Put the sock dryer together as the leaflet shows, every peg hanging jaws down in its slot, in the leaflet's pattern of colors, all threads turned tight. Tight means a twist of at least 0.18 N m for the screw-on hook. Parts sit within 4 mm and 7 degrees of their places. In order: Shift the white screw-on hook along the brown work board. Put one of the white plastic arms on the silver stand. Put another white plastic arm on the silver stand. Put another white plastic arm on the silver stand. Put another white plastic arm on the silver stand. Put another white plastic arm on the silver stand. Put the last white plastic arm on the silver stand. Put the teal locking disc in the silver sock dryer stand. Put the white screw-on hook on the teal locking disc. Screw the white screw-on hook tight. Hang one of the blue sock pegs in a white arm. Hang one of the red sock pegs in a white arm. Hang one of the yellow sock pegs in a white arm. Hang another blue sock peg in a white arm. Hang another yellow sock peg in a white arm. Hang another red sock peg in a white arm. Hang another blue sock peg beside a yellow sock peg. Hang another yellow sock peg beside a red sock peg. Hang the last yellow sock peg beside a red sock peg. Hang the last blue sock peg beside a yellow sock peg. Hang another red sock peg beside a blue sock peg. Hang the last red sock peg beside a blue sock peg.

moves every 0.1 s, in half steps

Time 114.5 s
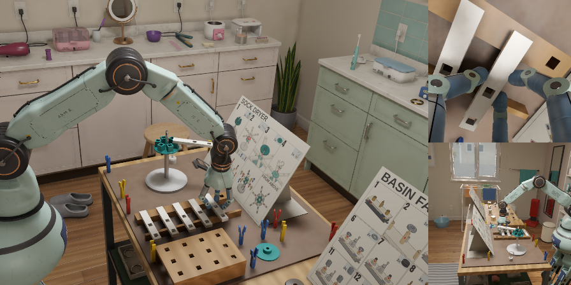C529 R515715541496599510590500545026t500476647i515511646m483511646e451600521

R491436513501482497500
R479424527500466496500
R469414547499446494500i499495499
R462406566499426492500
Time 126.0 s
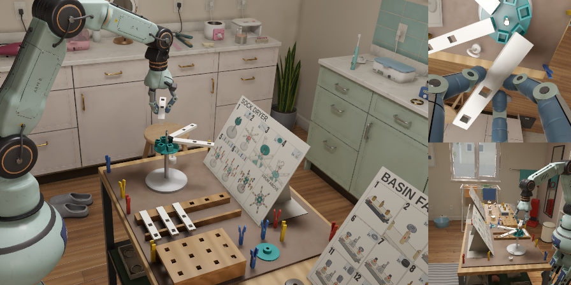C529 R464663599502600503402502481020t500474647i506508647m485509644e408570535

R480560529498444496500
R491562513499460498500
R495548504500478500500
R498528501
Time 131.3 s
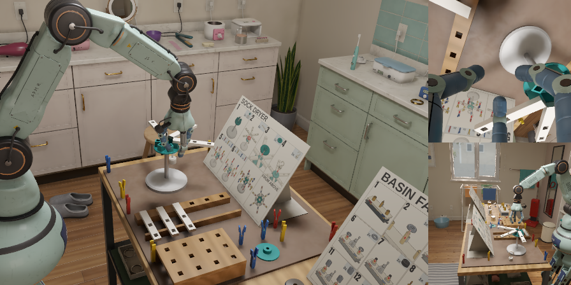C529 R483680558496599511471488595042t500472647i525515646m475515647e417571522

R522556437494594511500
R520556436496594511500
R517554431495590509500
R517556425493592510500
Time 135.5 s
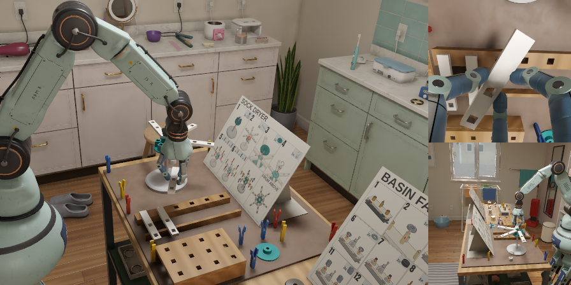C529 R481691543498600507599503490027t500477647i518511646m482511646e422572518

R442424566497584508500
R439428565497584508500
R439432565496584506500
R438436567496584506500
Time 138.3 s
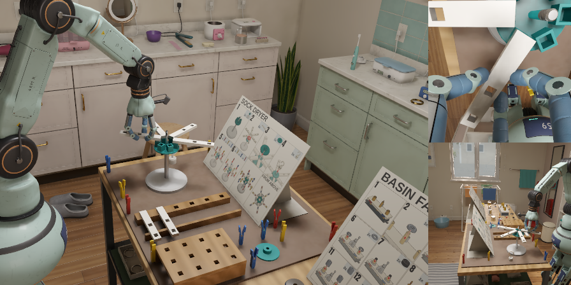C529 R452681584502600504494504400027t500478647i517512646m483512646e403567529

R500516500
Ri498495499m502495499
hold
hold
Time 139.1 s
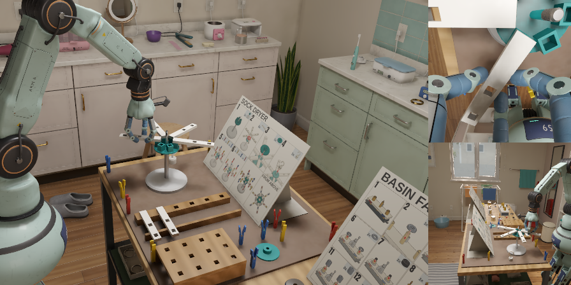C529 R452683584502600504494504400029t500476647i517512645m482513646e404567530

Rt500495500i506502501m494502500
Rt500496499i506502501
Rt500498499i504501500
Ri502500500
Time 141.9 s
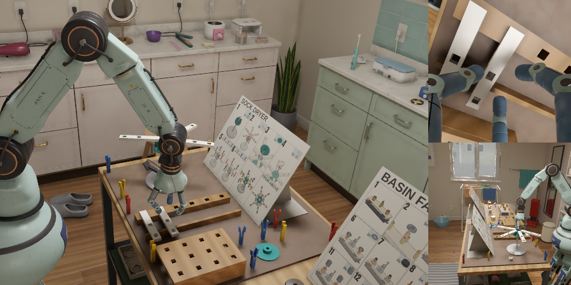C529 R478709522495599510589500545042t500471646i525514646m475515647e430576511

R497540503
R496546502
R500538500
R500522500499502498500
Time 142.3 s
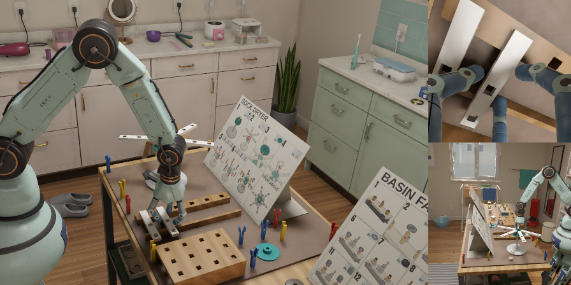C529 R478718523495599509590500545042t500471646i525514646m475515647e436581512

hold
hold
Rt500505500i496498500m504497500
hold
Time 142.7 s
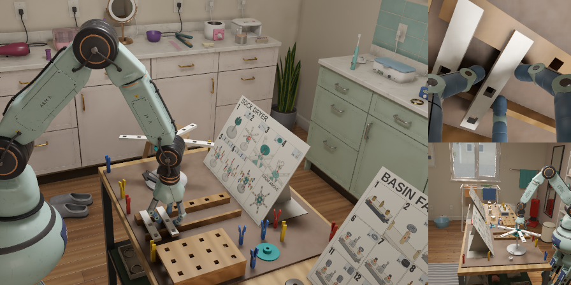C529 R478718523496599509590500544038t500474647i524513646m477513647e436581513

Rt500505500i496498500m504497500
Rt500505500i496498500m505498500
Rt500499500i496498500m505497500
Rt500499500i496498500m500500499
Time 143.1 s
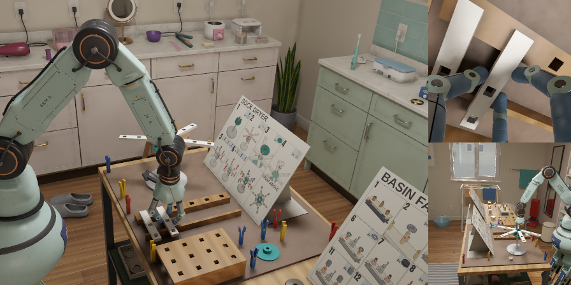C529 R478718523496599509590500544031t500475647i520512647m481512647e436581513

Ri496497500
Ri496497500
Ri495497500
Ri495497500m499500501
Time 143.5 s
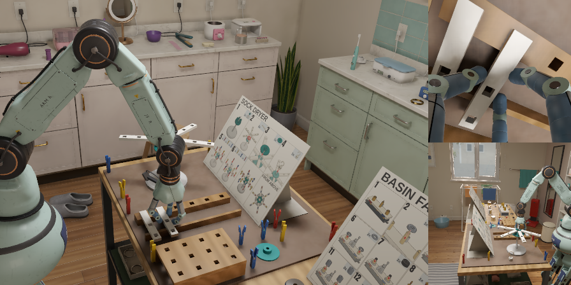C529 R478718523496599509590500544030t500475647i517510647m479512646e436581513

Ri494496500
Ri494495499
Ri493495499
Ri493494499
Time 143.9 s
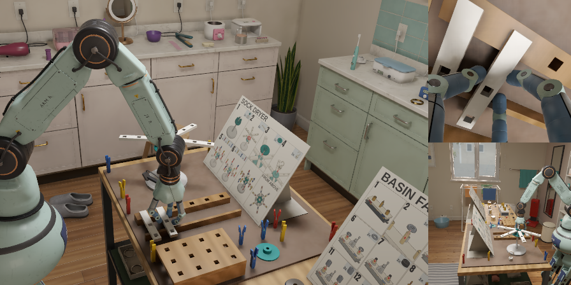C529 R478718523496599509590500544028t500474647i512509649m479512647e436581513

Ri493494498
Ri492493498
Rt500504499i494494496m503498499
Rt500507497i491493494m507496497
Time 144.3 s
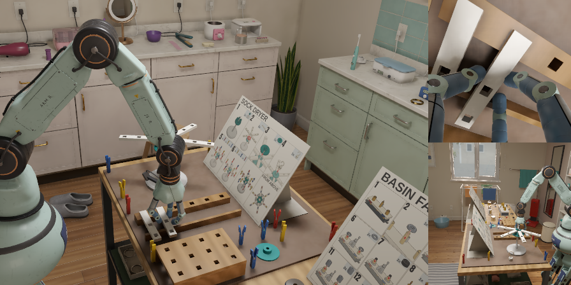C529 R478718523496599509590500544025t500473647i509508649m480511647e436581513

hold
hold
hold
R502480499
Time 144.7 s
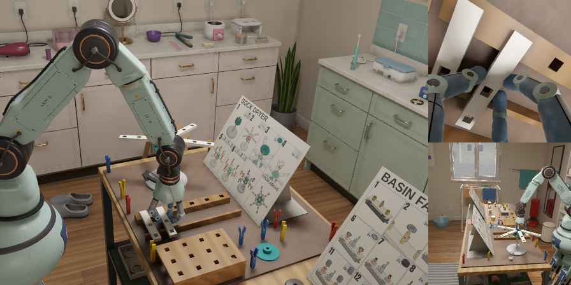C529 R478718523496599509590500544020t500474647i507508647m485509644e436581513

R501458502
R496440511500508500500
R490430522499520503500
R483420545495534504500
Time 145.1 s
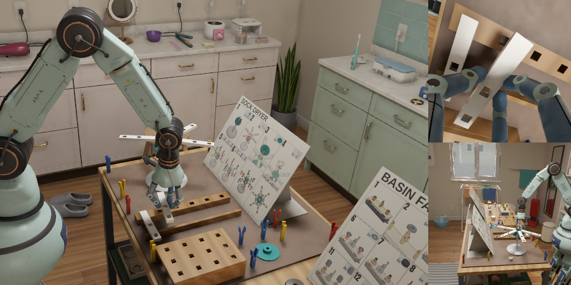C529 R477704526496600509594501534020t500474646i506509647m485509644e427575512

R477414565495546504500
R473408571495554504500
R474410569494556505500
R476408568494558505500
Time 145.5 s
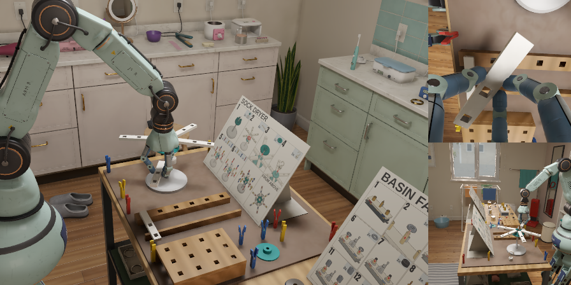C529 R471684542497600505600503494019t500474646i506509647m485509644e412567516

R475410571495558504500
R472424579495556502500
R469444586495552502500
R471478581496542502500
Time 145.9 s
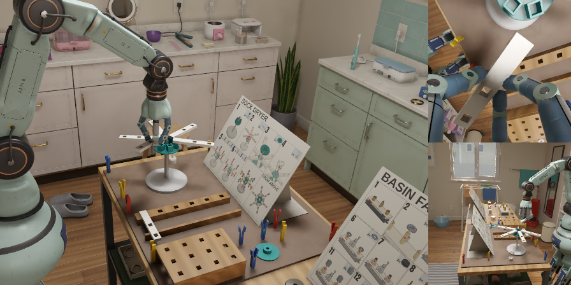C529 R465669559498600501589503455019t500474646i506509647m485509644e402564517

R476508568497532503500
R486528541499520503500
R495532518500510500500
R499520503
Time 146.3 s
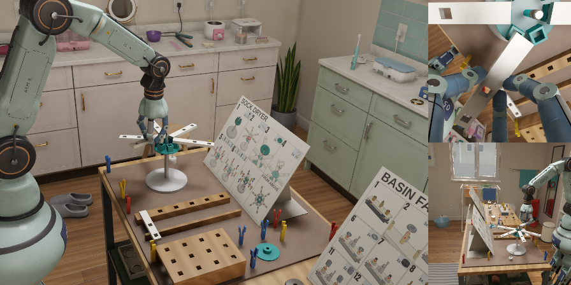C529 R462675566497600500583502444019t500474646i506509647m485509644e405565522

hold
hold
R502500499506492499500
R504502500508484499500
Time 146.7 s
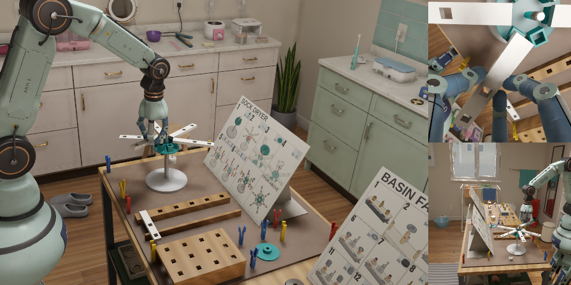C529 R462675566497600502584503446019t500474646i506509647m485509644e405565522

R502500499505488498500
hold
R500500500
hold
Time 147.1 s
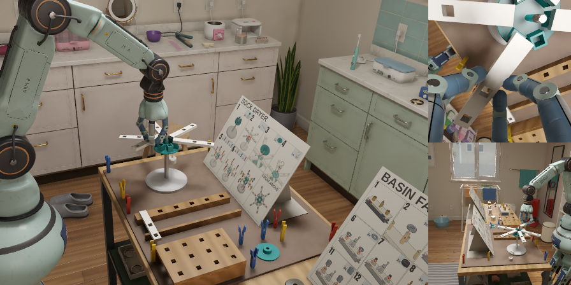C529 R463675566498600504587504451019t500474646i506509647m485509644e404565521

hold
R500504500
R500506500498500501500
R500508500
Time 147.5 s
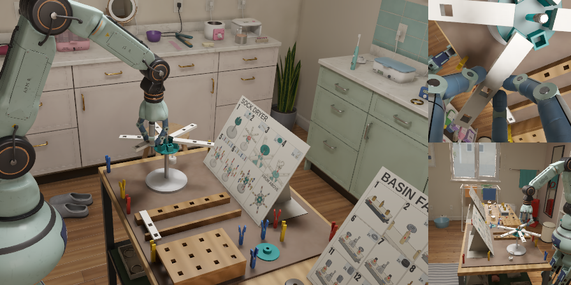C529 R463676566498600504587504451019t500474646i506509647m485509644e405565522

R500510500
R500512500
R500514500
R500518500
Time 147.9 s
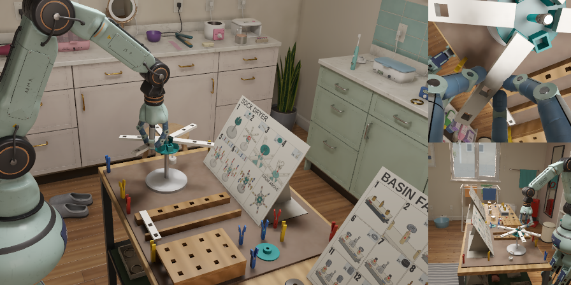C529 R463679566498600504587504451019t500474646i506509647m485509644e406566523

R500520500
R501518502
R501516502
hold
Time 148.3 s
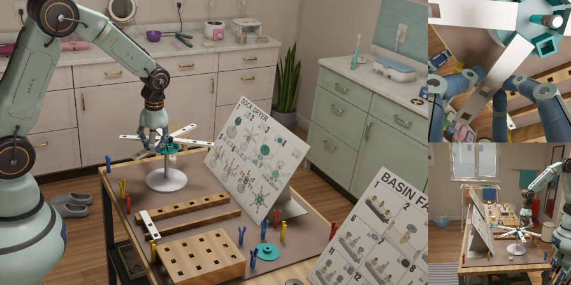C529 R463683567498600504587504451019t500474646i505508646m485509644e408567524

R500502500
hold
hold
Rt500505499i498495498m499500501
Rt500502499i506500499m496502501
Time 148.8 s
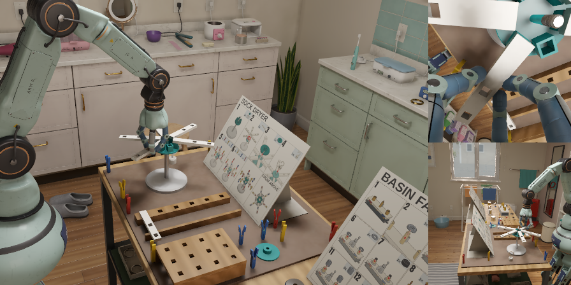C529 R463683567498600504587504451020t500474647i505509646m485509645e408567524

Rt500499500i515505500m492505502
Rt500498500i517506501m492505502
Ri517505501
Ri510503500
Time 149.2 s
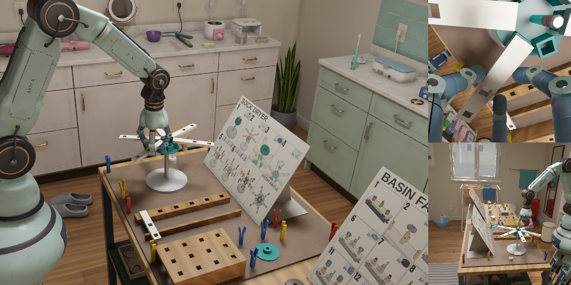C529 R463683567498600504587504451038t500472647i523514647m477513647e408567524

Ri504500500
hold
R500490500i499499500m499500500
R500468500
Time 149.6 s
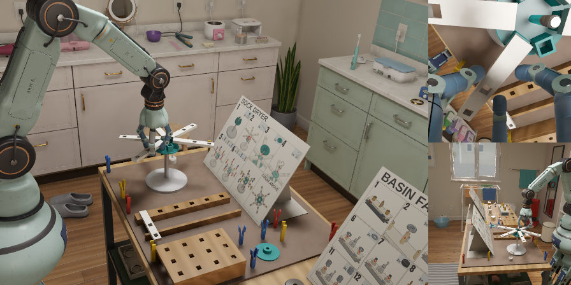C529 R463681567498600504587504451040t500472647i525514647m476514647e408567524

R500456485500494500500t500499500i500501500m498501500
R500458461502484499500m499501500
R504474430502470499500
R506502401502456499500
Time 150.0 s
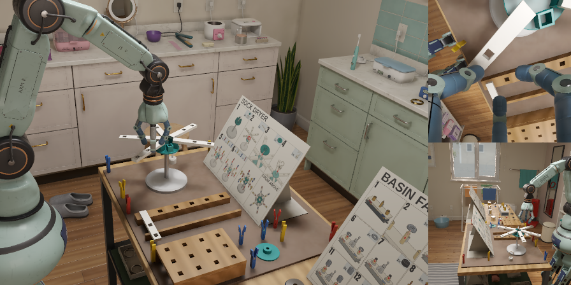C529 R463674555498600505594504466042t500471647i525515647m475515647e402564518

R505534388504448500500
R503560395504444498500
R504578402503442497500
R506586407505442496500
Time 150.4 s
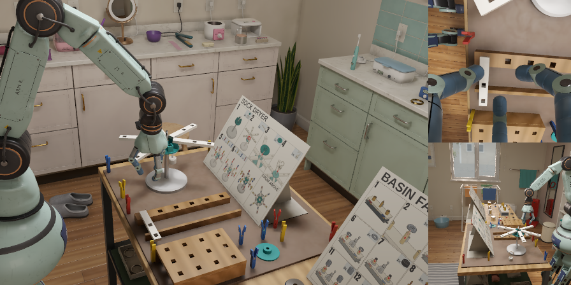C529 R464688533496600508600503508042t500471647i525515647m475515647e405564512

R509588413503446497500
R510590419503450497500
R508578439503460497500
R505560463500474496500
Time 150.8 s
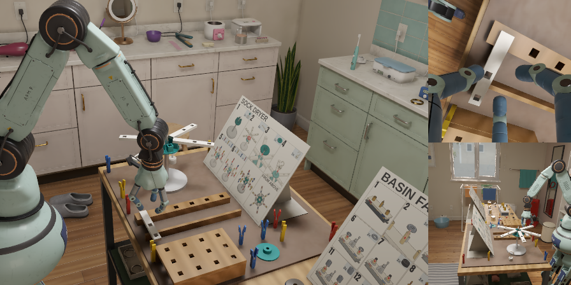C529 R466705518495599510591501540042t500471647i525515647m475515647e420570509

R503538483498486496500
R500516496499494498500
hold
R500500500
hold
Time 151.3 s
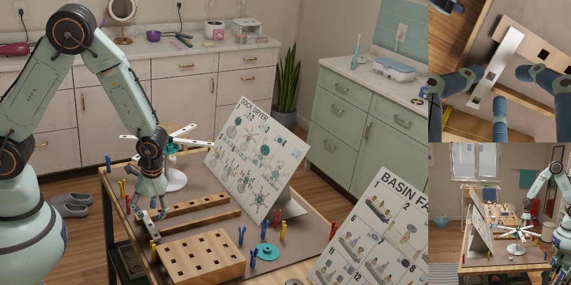C529 R466709516496599510590500544042t500471647i525515647m475515647e424572508

R501512502
R499530503
R499542503
R500544500
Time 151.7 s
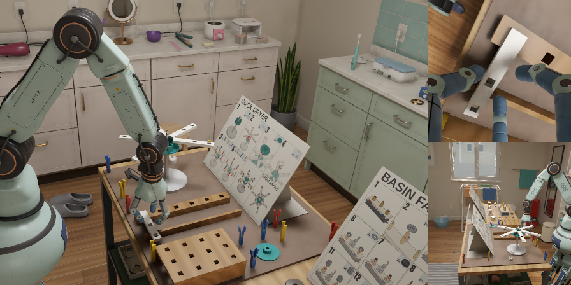C529 R466714517496599509590500544042t500471647i525515647m475515647e428575509

R500532500
R500514500
hold
hold
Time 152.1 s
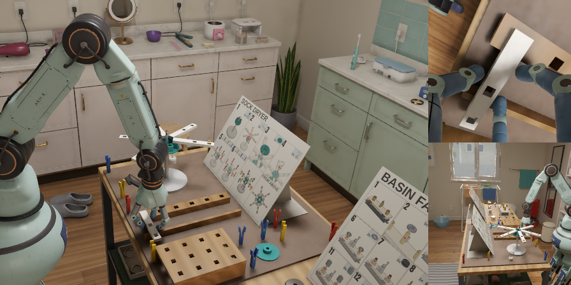C529 R466719517496599510590500544042t500471647i525515647m475515647e432577509

Rt500505500i496497500m504497500
hold
Rt500505500i496497500m505497500
Rt500505500i496497500m505497500
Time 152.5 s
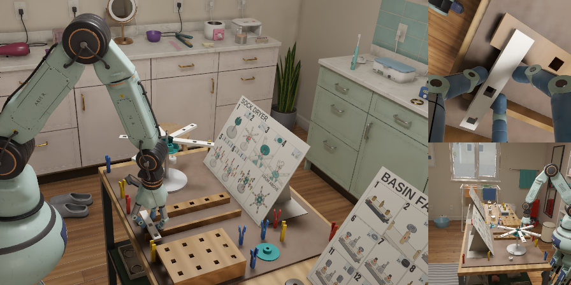C529 R466719517496599510590500544033t500476647i521512647m479512647e432577509

Rt500501500i496497500m505497500
Ri495497500m500500499
Ri495497499m499500499
Rt500506498i497498498m505497498
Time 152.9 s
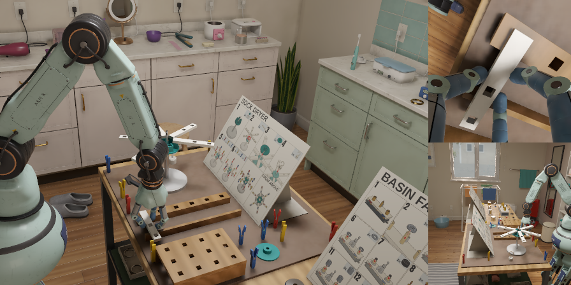C529 R466719517496599510590500544030t500475647i518511647m480512646e431577509

Rt500509497i496497497m508495497
Ri497497498m507495498
Rt500506498i497496498m504496498
Rm502495499
Ri498495499
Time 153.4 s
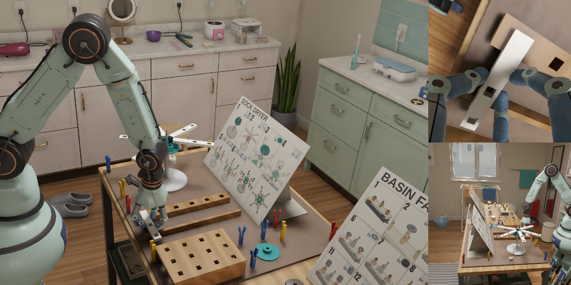C529 R466719517496599510590500544026t500477647i517511646m484511646e432577509

hold
hold
R500480500
R501456502
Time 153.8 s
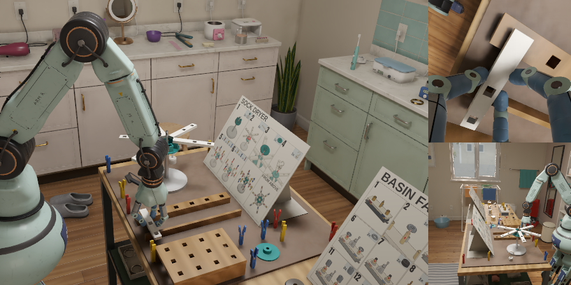C529 R466715517496599510590500544026t500477647i517510646m484511646e430576509

R502438514498500501500i499495499m501495499
R509428531
R518420555496500500500
R525418574496500500500
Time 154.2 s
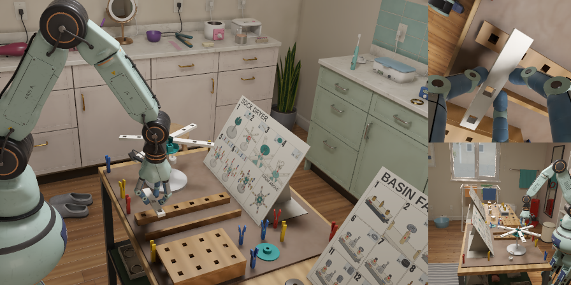C529 R469699526496600507590501544026t500476647i517510646m484510646e419569511

R527412584496500500500
R525410581494500501500
R524408577494500501500
R525410579496500500500
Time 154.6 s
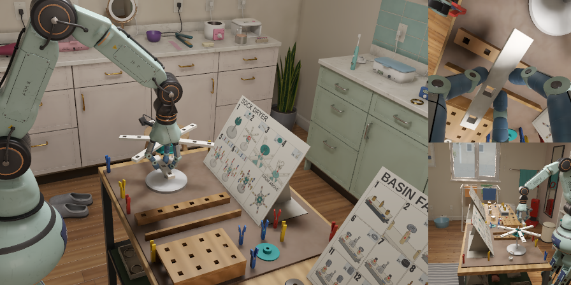C529 R474679543497600502590502544026t500476647i517510646m484510646e411566516

R528424586496500500500
R532444595496500500500
R530478592497500499500
R526510576497500499500
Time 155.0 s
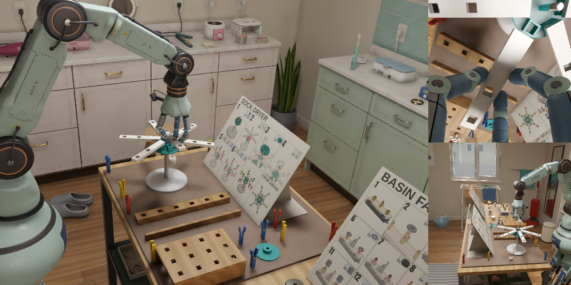C529 R481670563497600498590503544026t500476647i517510646m484510646e413569523

R516530545
R508534518
R502522504
hold
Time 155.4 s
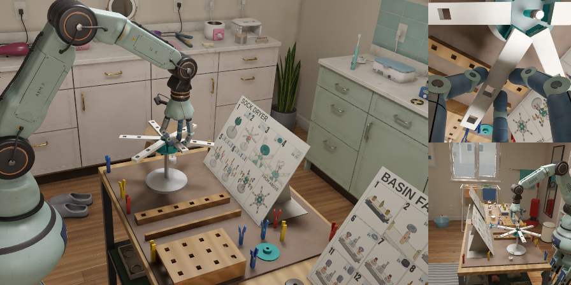C529 R482675567497600497590503544026t500476647i517510646m484510646e418573528

hold
hold
R501502497504502500500
R502504495507502501500
